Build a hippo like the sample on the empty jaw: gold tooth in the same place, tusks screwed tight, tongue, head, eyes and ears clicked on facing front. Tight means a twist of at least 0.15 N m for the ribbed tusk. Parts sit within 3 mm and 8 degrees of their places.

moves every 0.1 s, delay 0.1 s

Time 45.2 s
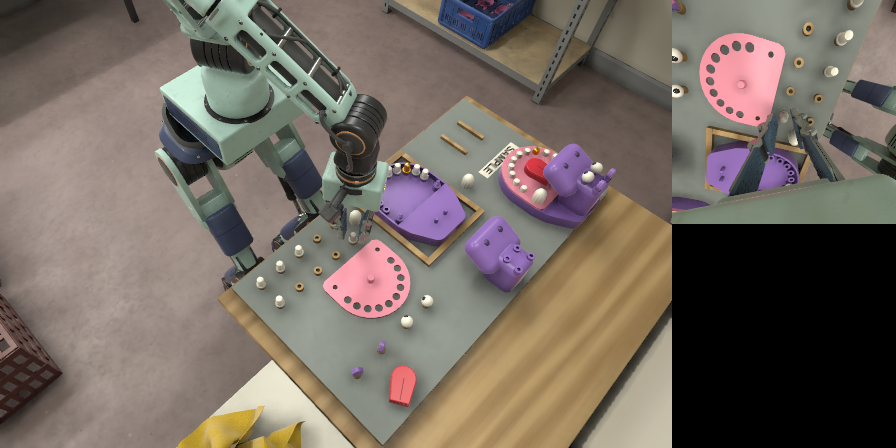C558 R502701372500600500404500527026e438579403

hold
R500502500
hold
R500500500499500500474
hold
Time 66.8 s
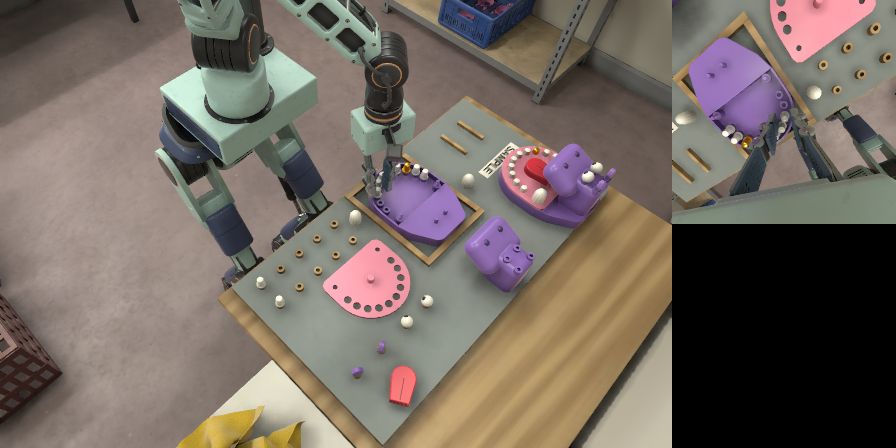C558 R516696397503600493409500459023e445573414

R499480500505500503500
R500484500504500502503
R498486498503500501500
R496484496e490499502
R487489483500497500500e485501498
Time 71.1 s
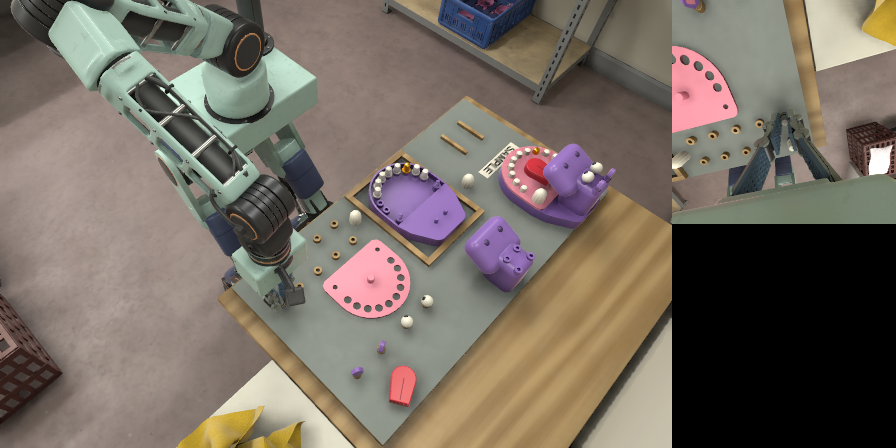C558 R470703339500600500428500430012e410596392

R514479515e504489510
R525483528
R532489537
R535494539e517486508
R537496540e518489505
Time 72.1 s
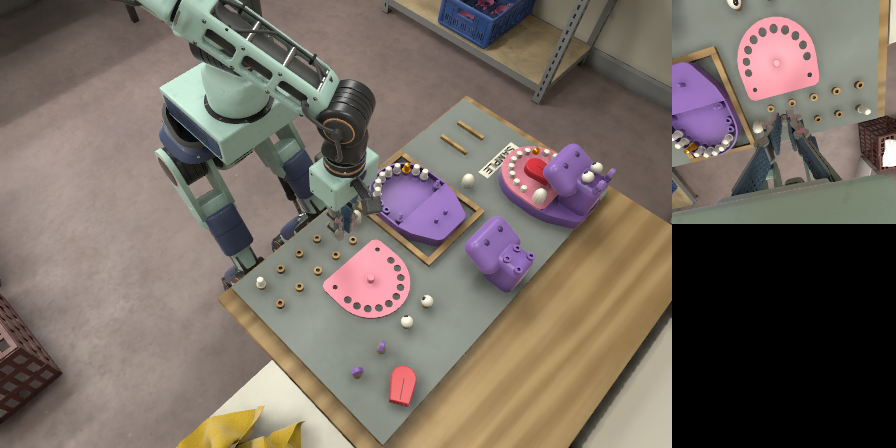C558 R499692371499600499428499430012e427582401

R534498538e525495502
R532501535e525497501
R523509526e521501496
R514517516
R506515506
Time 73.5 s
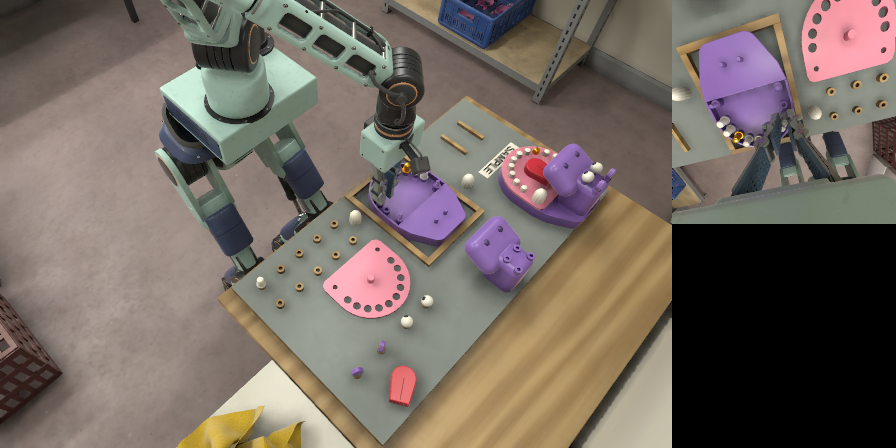C558 R518697392500600500428500430012e443581399

R500502500
R500504499
R500505499
R500506500
R499506501
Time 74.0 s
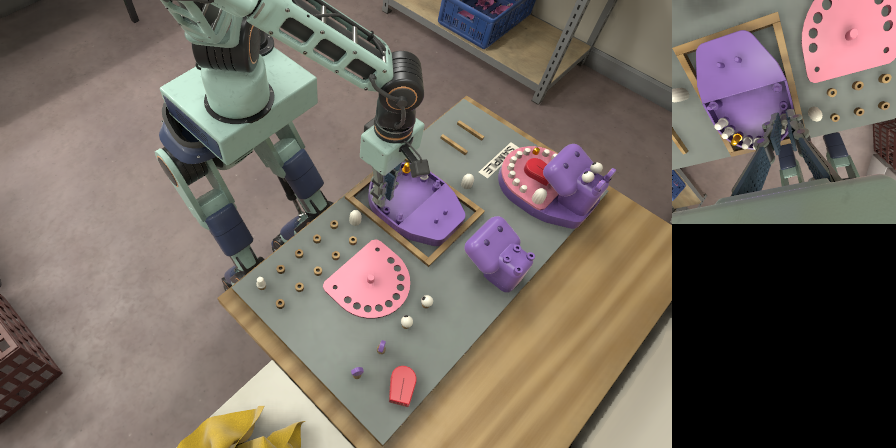C558 R518698391500600500428500430012e444582399

R499505500
R500503500
hold
hold
R500501500500500500511
hold
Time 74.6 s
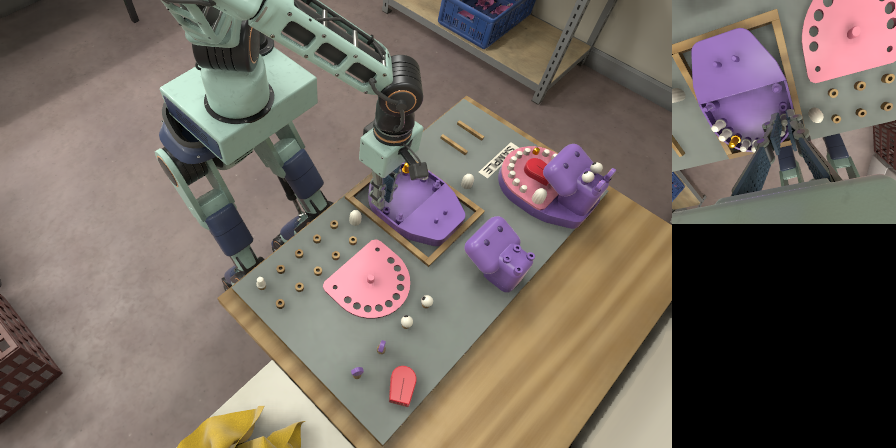C558 R517700391500600500428500430012e445582398

hold
hold
R499496500500500499503
R498488499
R490484493
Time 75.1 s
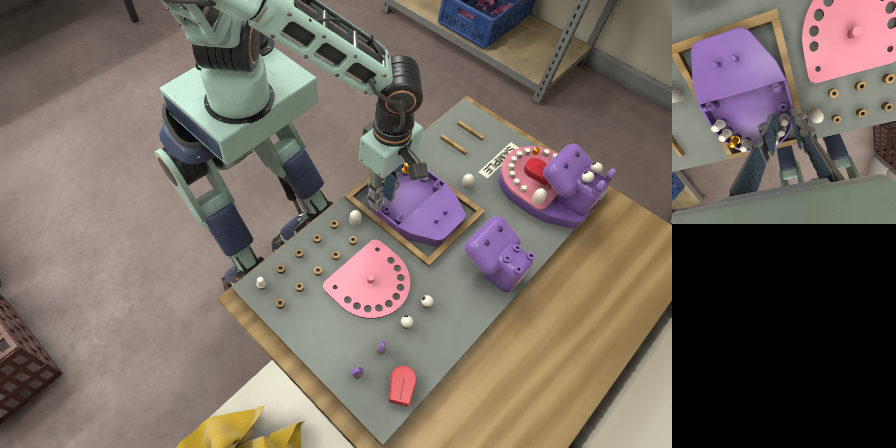C558 R517700391500600500428500430026e444582398

R476489481e476498505
R465496472e469501502
R460500469e468502503
R461501470e471503504
R460501470e472504503
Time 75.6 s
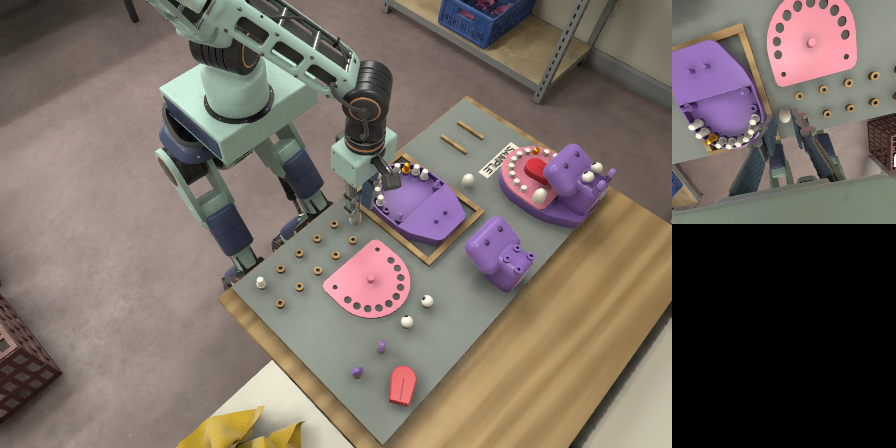C558 R504695381501600500428501430026e431580402

R460502469e473505503
R460502469e475506503
R460501470e476507503
R460501469e477508503
R460501469e478509502
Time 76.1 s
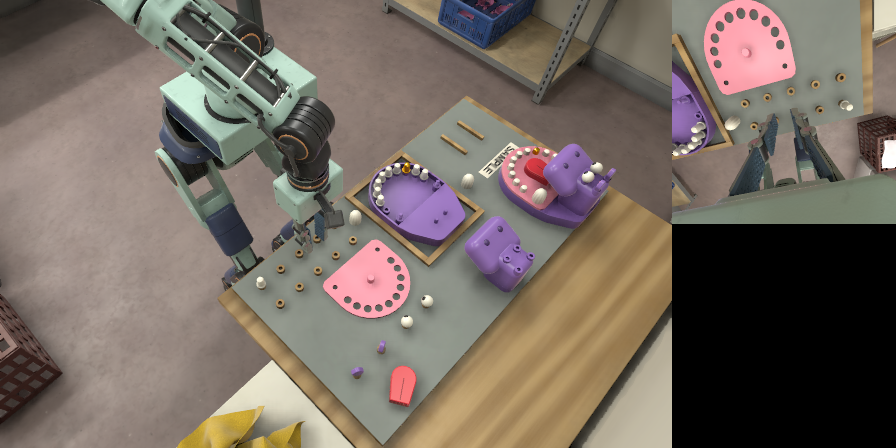C558 R482696365501600500428501430026e415584404

R462501471e480509501
R465502474e484509500
R472505479e488508498
R482506486e493506497
R493505494
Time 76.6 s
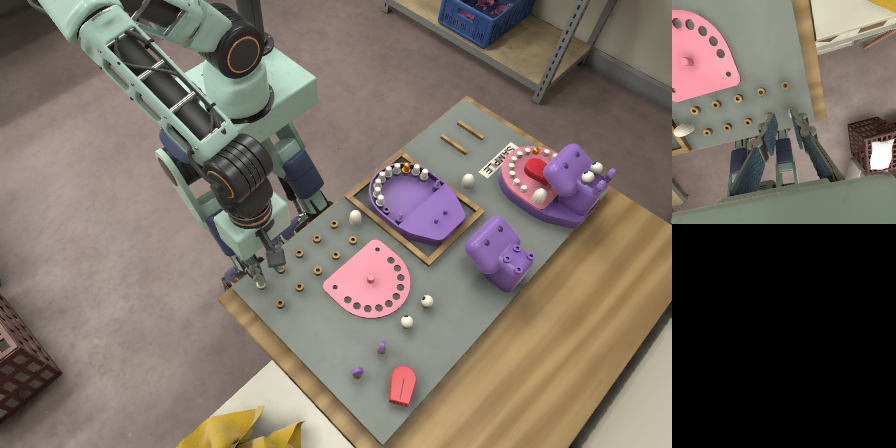C558 R462697350501600500428501430026e404589404

hold
hold
R500500500
hold
hold
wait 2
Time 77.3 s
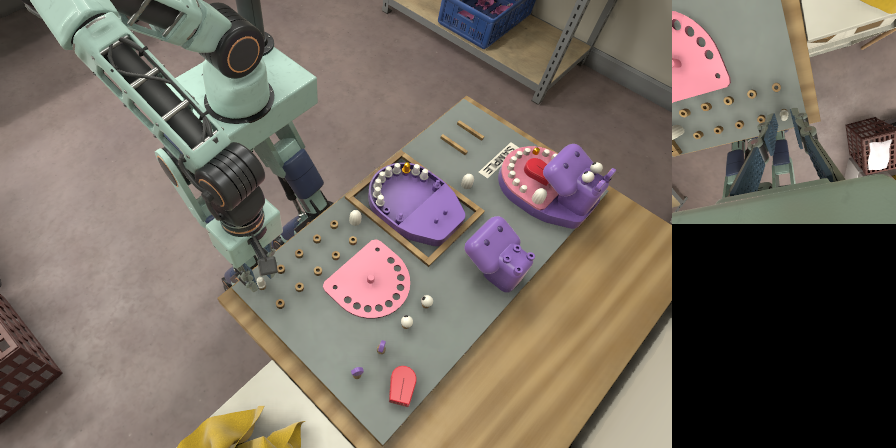C558 R460699349500600500428500430026e403590403

hold
R500505500
R500510500500499500500
R501511500
R501509500
R500505500
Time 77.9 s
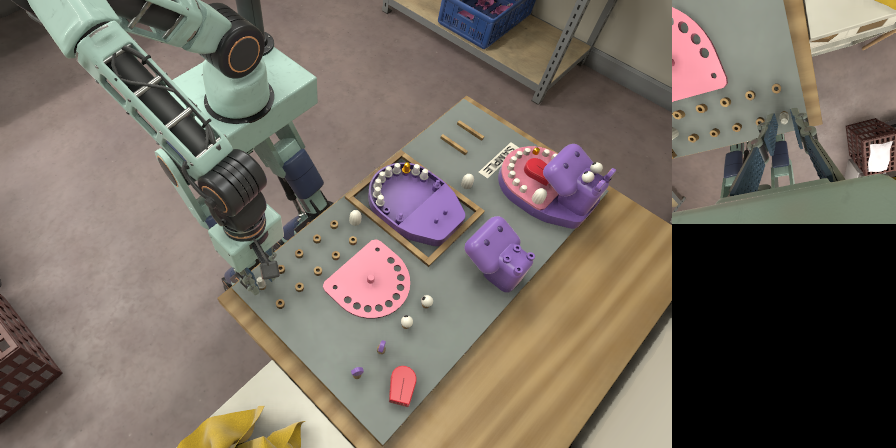C558 R460702349500600500429500430026e404591402

R500502500
hold
R500500500500500500474
hold
hold
hold
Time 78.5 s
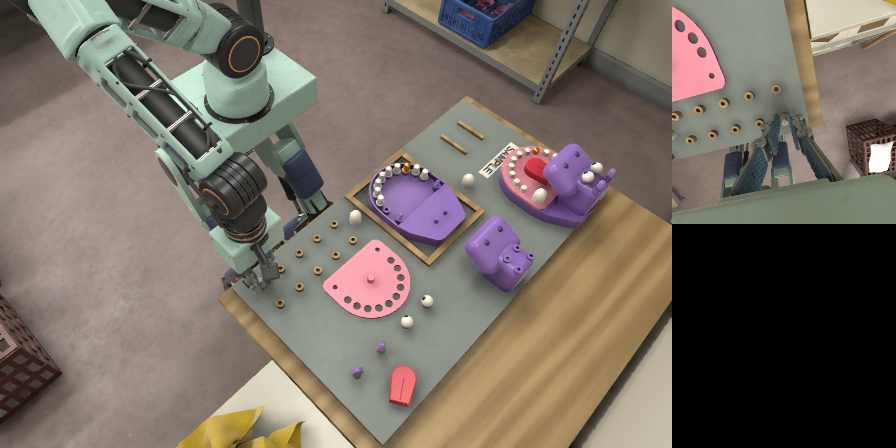C558 R460703349500600500429500430013e404591401

hold
hold
R500498500
R501489500
R504481502
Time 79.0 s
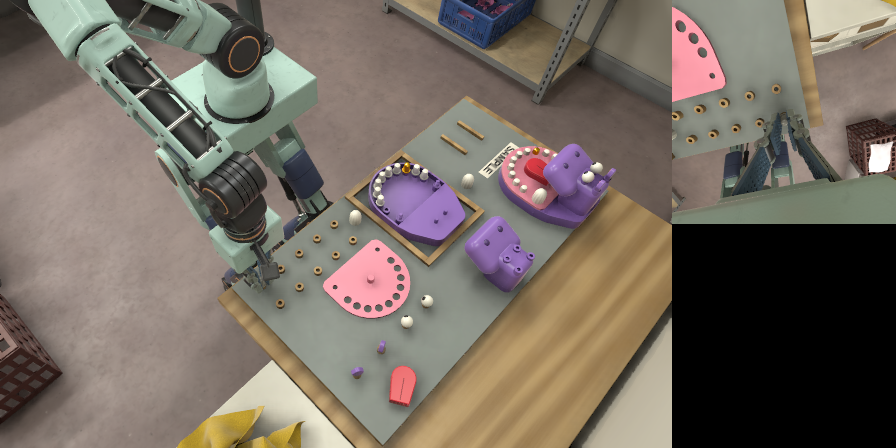C558 R460702349500600500429500430012e404591401

R517480511e508491507
R531484521e515489504
R541489527e522489501
R544494529e525490498
R545496530e526492496
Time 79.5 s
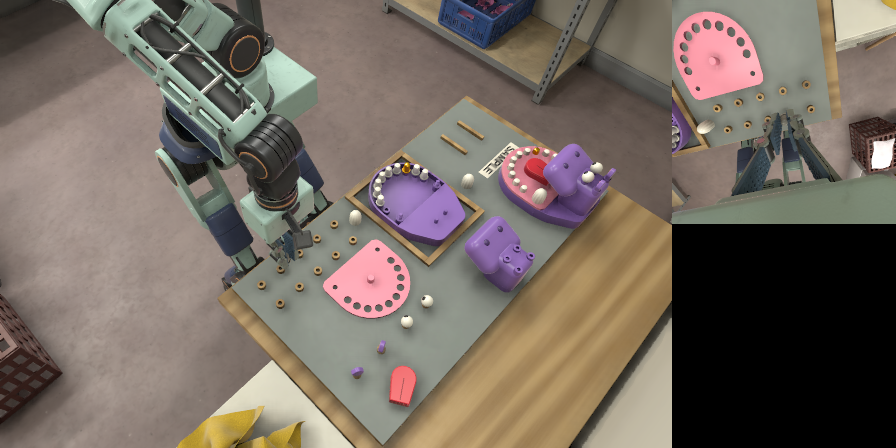C558 R475694358500600499429499430012e410585405

R545496531e527493495
R545495530e528494495
R546496530e529496495
R545496530e531497495
R544496529e531498494
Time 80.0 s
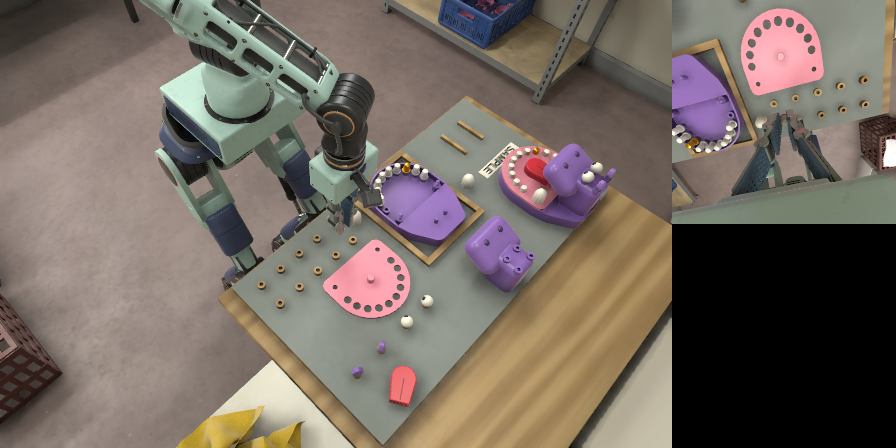C558 R499692374500600499429499430012e426581403

R543498528e531500493
R539501526e530503493
R528510519
R517517511
R508515504
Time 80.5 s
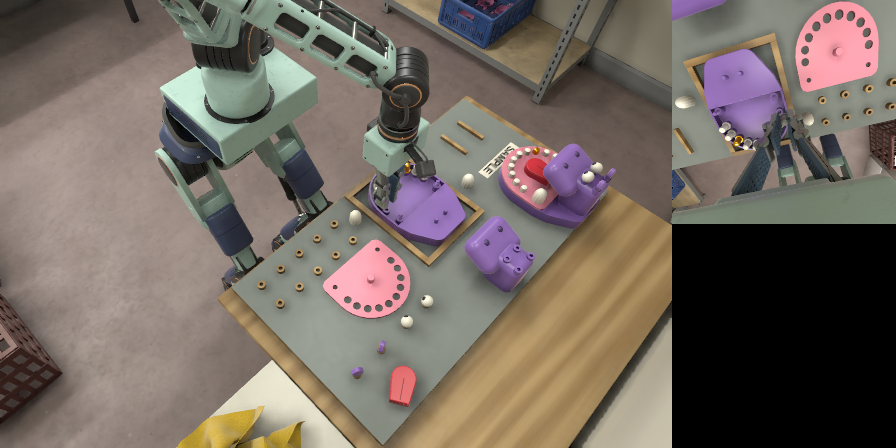C558 R519694387500600500429500430012e442581399

R502508501
R500502500500500500500
hold
hold
hold
hold
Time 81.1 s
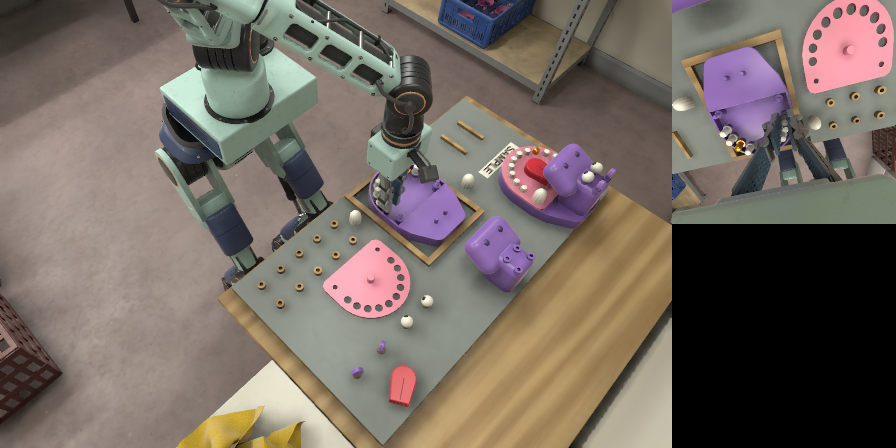C558 R520697387500600500429500430012e445583397

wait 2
R500501500
R499502500
R499504500
R500505500
R500506500
R500506500
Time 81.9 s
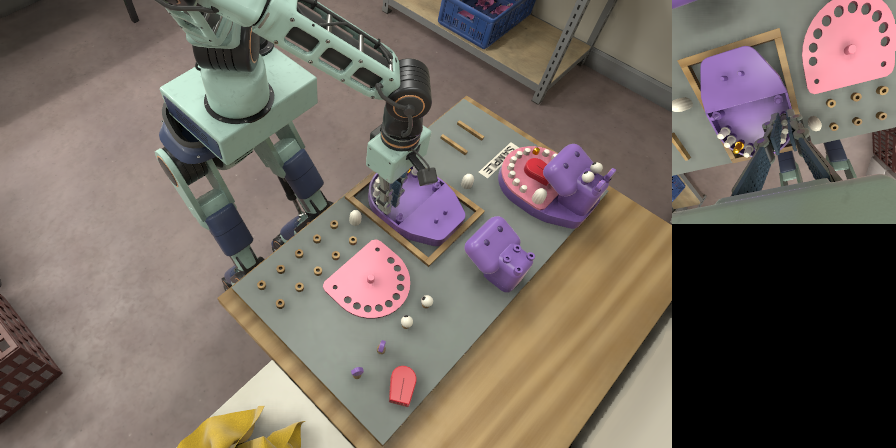C558 R520699387500600500429500430012e445583396

R500505500
R500503500
hold
hold
R500501500500500500511
hold
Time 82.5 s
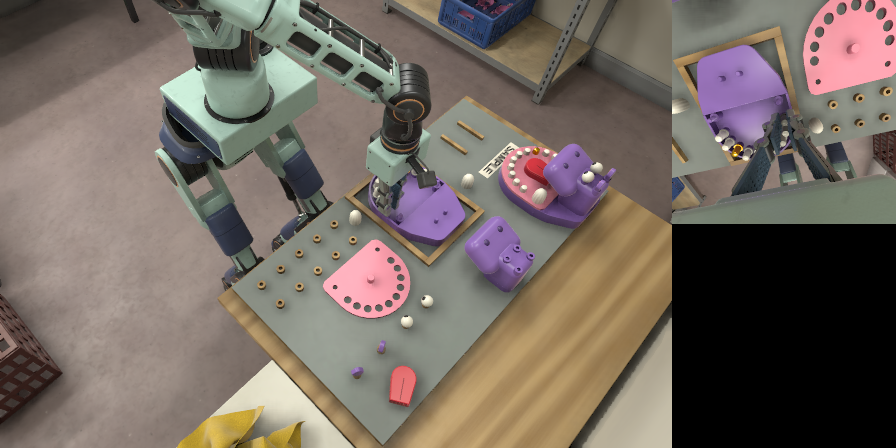C558 R520700387500600500429500430012e446584395

hold
hold
R499496499500501500500
R499487498500503500500
R498484490500512500500e494494507
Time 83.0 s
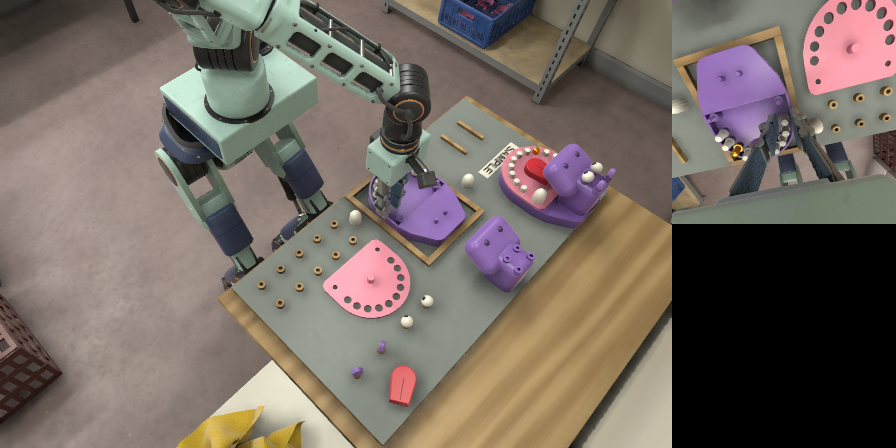C558 R520700387500600500428500430023e446584396

R495489478500528500500e496495507
R491497467500541500500e499497505
R491501464500545500500e502498503
R490503464500546500504e505499501
R490505464500546500500e506501498
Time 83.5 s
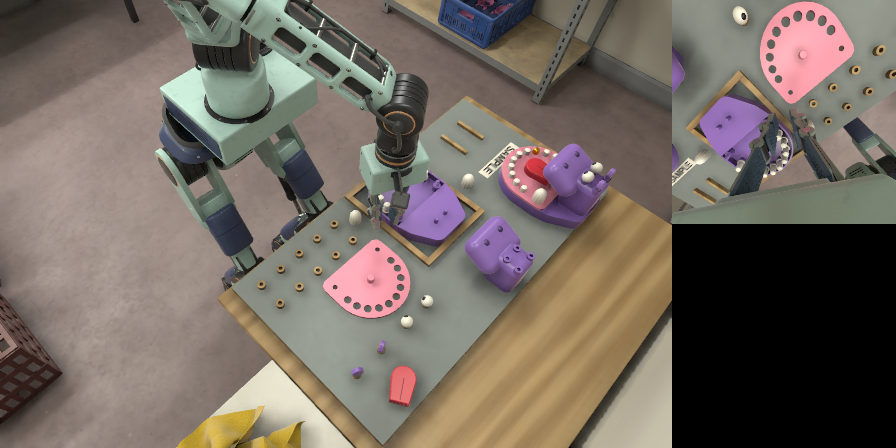C558 R517696375500600500402500478023e445582399

R490506463500546500500e507503496
R491506465499544500500e507504495
R492507468499540500500e507505494
R494509475499532500500e506506494
R496508483499521500500
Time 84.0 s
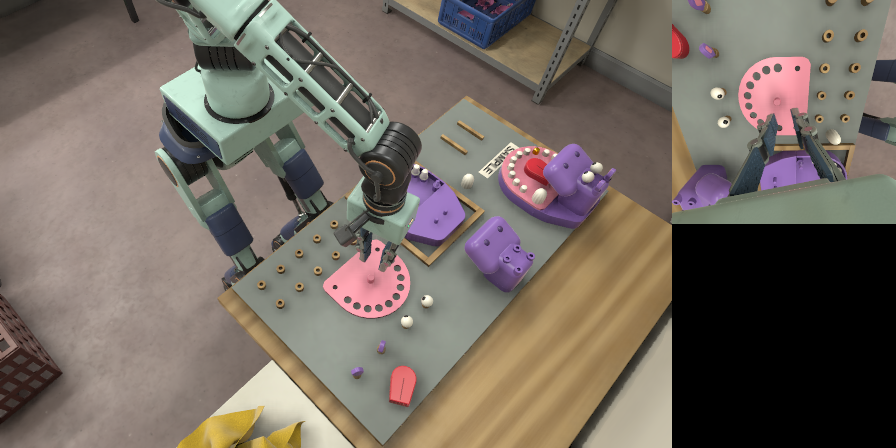C558 R511699356500600501418500557027e448583396

R498505492499510500500
R499503499
hold
hold
hold
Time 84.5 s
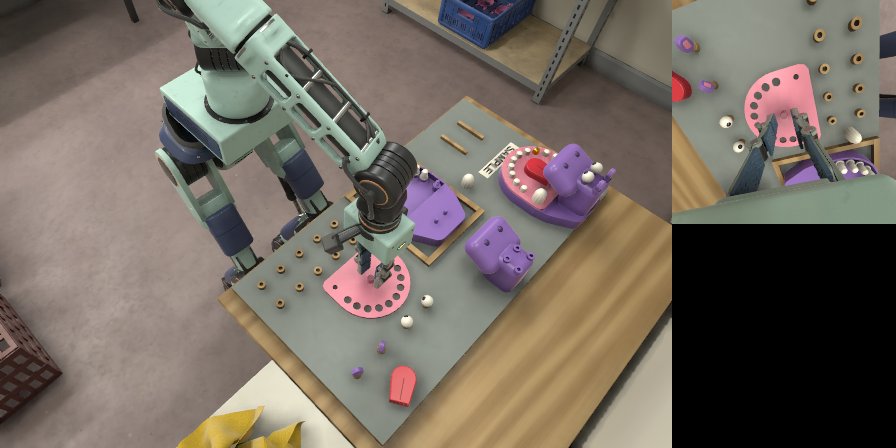C558 R510702351500600500431500573027e449585395

hold
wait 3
R500504500
R500509500
R500510500
R500508501500500500473
